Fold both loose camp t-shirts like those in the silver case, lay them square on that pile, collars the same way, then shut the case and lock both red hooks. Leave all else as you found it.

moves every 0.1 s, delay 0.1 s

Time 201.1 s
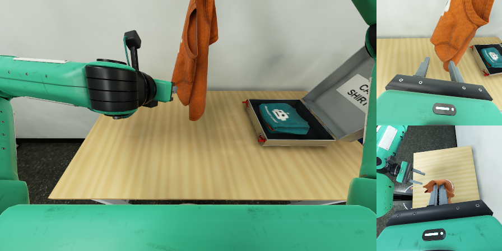C550 R509505370436577494492500600002e604510319 L486555341521552582597501475051e382534316 E500550

L520497498502481501500e557463519
L520496499502481501500e557459511
L521496499501481501500e557456504
L522497499501481500500e557458498
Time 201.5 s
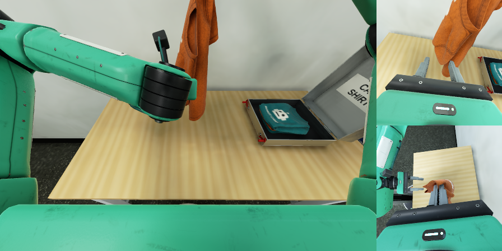C550 R509505370436577494492500600002e603510319 L494554341497550586600502502051e406518324 E500550

L522497500502481500500e557462494
L522497501502481500500e555469492
L522497501502482499500e552477491
L520498500502484499500e545481489
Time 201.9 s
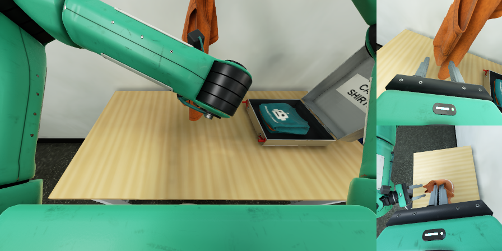C550 R509505370436577494492500600002e603510319 L504553342472548583595502530051e431502322 E500550

L516498500501487499500e537483488
L512498500501490499500e527487490
L508498500501493499500e519492493
L504499499e510497496
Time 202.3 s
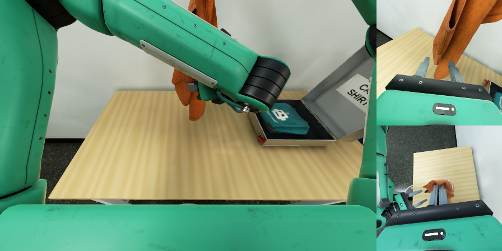C550 R508505370436577494492500600002e603510319 L510553343458547578588500547051e447494318 E500550

L500499499500499500500
hold
hold
hold
hold
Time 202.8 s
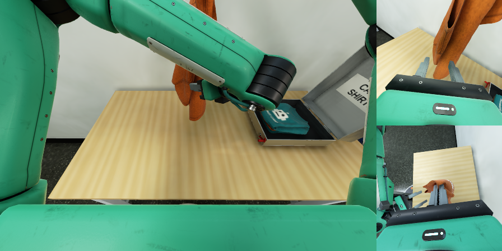C550 R508505370436577494492500600002e603510319 L511553343456547577587500549051e450493316 E500550

L498499499
hold
hold
hold
L497501502e498499499
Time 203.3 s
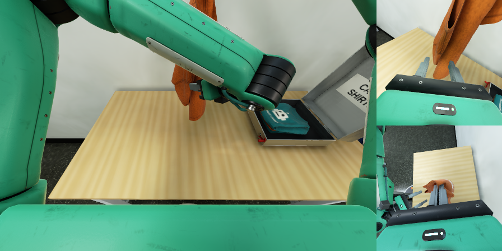C550 R509505370436577495492500600002e603510319 L511553343456547577587500549051e450493316 E500550

L495503506e497495497
L492505510e497491494
L491506513e497489492
L491506514e498489490
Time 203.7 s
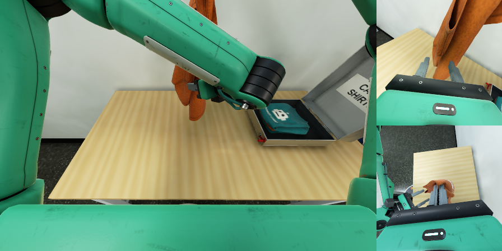C550 R508505370436577494492500600002e603510319 L509555347456547577587500549051e449491315 E500550

L491506515e499489490
L491506515e500490491
L491506514e498496497
L492505511
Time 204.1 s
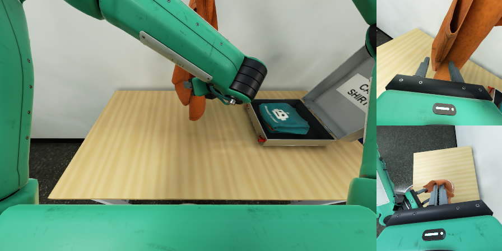C550 R509505370436576495492500600002e603510319 L505558354456547577587500549051e449485310 E500550

L494504508
L496502504
hold
hold
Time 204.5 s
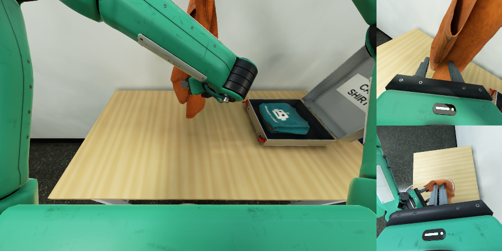C550 R508505370436577494492500600002e603510319 L504560357456547577587500549051e448486311 E500550

hold
hold
hold
hold
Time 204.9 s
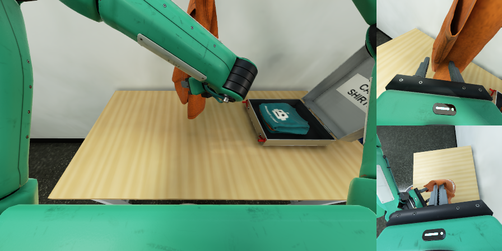C550 R509505370436577495492500600002e603510319 L504559357456547577587500549051e448486311 E500550

hold
hold
hold
hold
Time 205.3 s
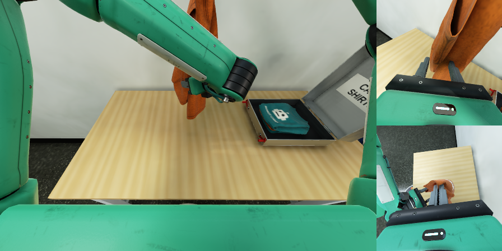C550 R509505370436577495492500600002e603510319 L504559357456547577587500549051e448486311 E500550

hold
hold
hold
hold
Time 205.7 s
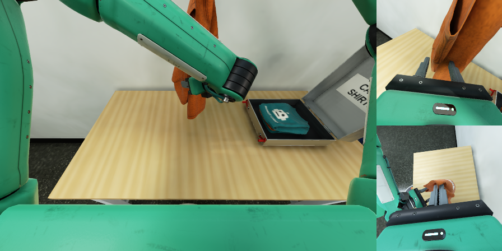C550 R509505370436577494492500600002e603510319 L504559357456547577587500549051e448486311 E500550

hold
hold
hold
hold
hold
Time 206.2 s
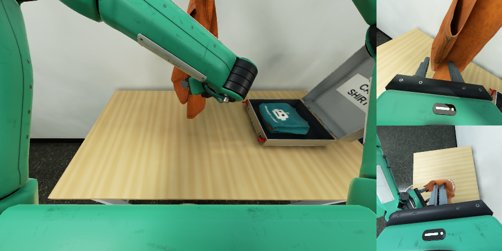C550 R509505370436577494492500600002e603510319 L504559357456547577587500549051e448486311 E500550

hold
hold
hold
hold
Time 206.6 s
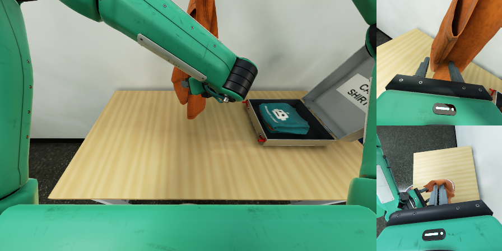C550 R509505370436577494492500600002e603510319 L504559357456547577587500549051e448486311 E500550

hold
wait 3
L499499499500500500487
L498499498
hold
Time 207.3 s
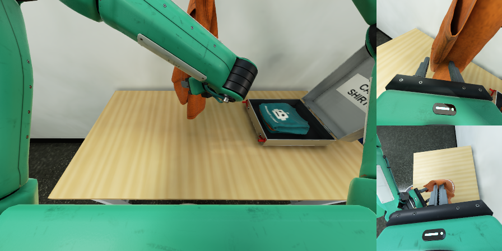C550 R509505370436577494492500600002e603510319 L504559357456547577587500549045e448486311 E500550

hold
L499499499500500499488
L498500500
L497500500
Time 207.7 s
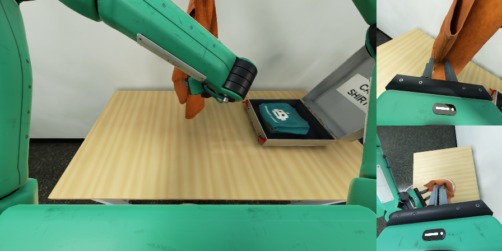C550 R509505370436577495492500600002e603510319 L503559357457547577587500549026e447486311 E500550

L497500500
L498500500
L498501501
hold
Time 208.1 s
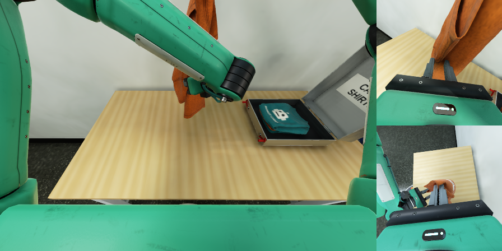C550 R509505370436577494492500600002e603510319 L503560357457547577587500549026e447486311 E500550

hold
L499499499501500500474
hold
hold
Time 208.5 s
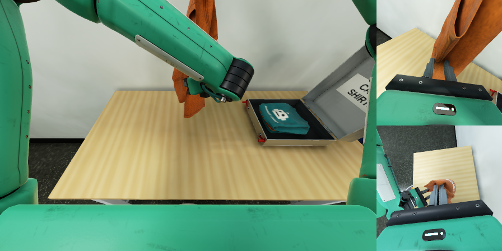C550 R509505370436577494492500600002e603510319 L503560358457547577587500549020e447486311 E500550

hold
hold
hold
hold
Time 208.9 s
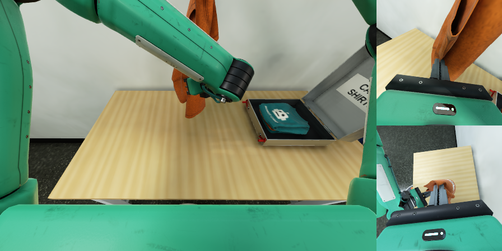C550 R509505370436577495492500600002e603510319 L503560358457547577587500549002e447486311 E500550

hold
hold
hold
hold
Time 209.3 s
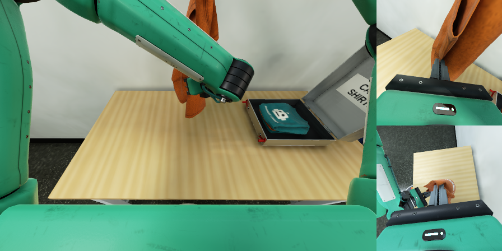C550 R509505370436577495492500600002e603510319 L503560358457547577587500549002e447486311 E500550

hold
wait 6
R500500500500498498500 L499497495498501500500
R501501501501495497500 L499495491497502500500
R501502502501492496500 L500492486496503499500
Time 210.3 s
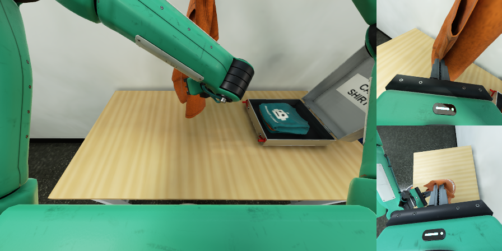C550 R509505370437577494491500600002e602509319 L503560357457548577587500549002e446486311 E500550

R502503504501490494500 L500489483494504498500
R504504506502487492500 L502487478492505497500
R506505507502484491500 L504486476491506497500
R508506507503483491500e473494506 L507485475490507496500
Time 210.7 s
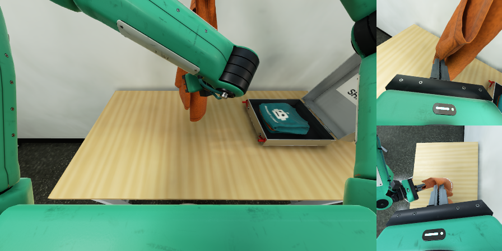C550 R510507373444582487476500597002e596509321 L503556350463555575590502543002e441483309 E500550

R510507507503484492500e476494504 L509484476490507496500
R511507506503484492500 L510484478490507496500
R512507506504484492500 L511485480490507496500
R512508506505484493500e483495501 L512486484490506495500
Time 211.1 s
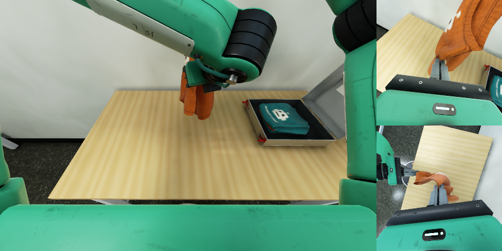C550 R515510376459589478453500588002e586507323 L507550341473567569594503534002e434482307 E500550

R513508506505484494500e488488496 L512487487490506495500
R515507505505485495500e491485493 L514487488491507494500
R516506504505485495500e493486493 L516487489491507494500
R517507504506485495500e495490495 L518487491490507494500
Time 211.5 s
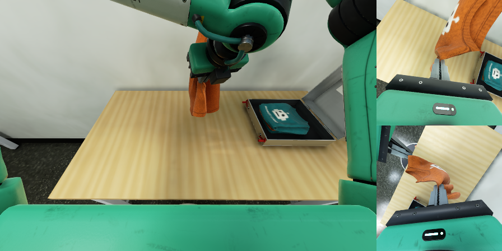C550 R521514380473593476434500575002e582502322 L513544335485578561597500524002e430482307 E500550

R518508505506484495500e498493496 L520487492490507494500
R521509505506484495500e502498498 L523488492490507493500
R522509505506484496500e506500499 L526488492491506492500
R523509504507483496500 L528488492491506492500
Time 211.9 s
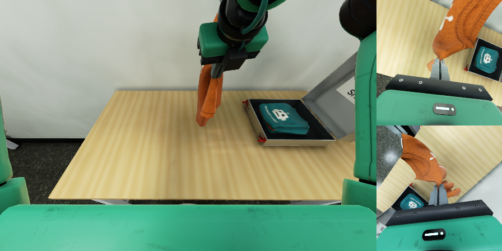C550 R529518382485597479418500558002e582499319 L522539332498587549599494515002e430485310 E500550

R525509503507483496500 L530488493490507492500
R526510503507483497500 L532489494490507491500
R527510504507483497500 L533489495490507491500
R527510504507482497500 L535489495490507491500
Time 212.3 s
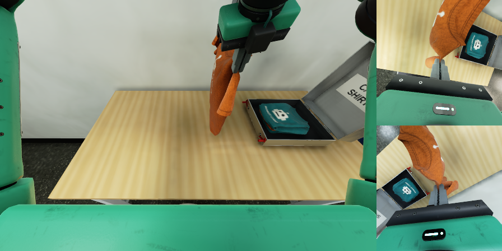C550 R539522385494599486407499536002e590499318 L534534329513593535598484507002e435489314 E500550

R527509503507483498500e522503493 L534490496490506491500
R524508501507485499500 L531492496492506491500
R521506500506488499500 L526493497493505492500
R515505500504491499500 L519494498495503494500
